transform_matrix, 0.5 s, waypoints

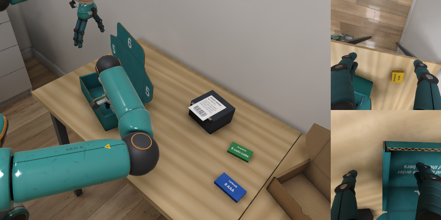R 511 -39 38, 15 3 -99, 4 100 4, 126, tips 0 -75 146, 12 74 147, -12 74 147. L 623 363 112, 0 0 -100, 94 33 0, 126, tips 0 73 146, 12 -72 147, -12 -73 147. Base. Camera 168 -622 768, 48 51 -71, 78 -62 8
right matrix: -0.988 0.043 0.147 0.511 0.047 0.998 0.029 -0.039 -0.145 0.035 -0.989 0.038; gripper: 0.126; thumb: 0.000 -0.075 0.146; index: 0.012 0.074 0.147; middle: -0.012 0.074 0.147
left matrix: -0.333 0.943 0.001 0.623 0.943 0.333 -0.003 0.363 -0.003 0.000 -1.000 0.112; gripper: 0.126; thumb: 0.000 0.073 0.146; index: 0.012 -0.072 0.147; middle: -0.012 -0.073 0.147
base: 0.000 0.000 0.000

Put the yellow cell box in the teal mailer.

right matrix: -0.990 0.135 0.039 0.508 0.137 0.990 0.034 -0.049 -0.034 0.039 -0.999 0.086; gripper: 0.107; thumb: 0.000 -0.063 0.146; index: 0.012 0.061 0.146; middle: -0.012 0.060 0.146
left gripper: 0.106; thumb: 0.000 0.061 0.146; index: 0.012 -0.061 0.147; middle: -0.012 -0.061 0.147
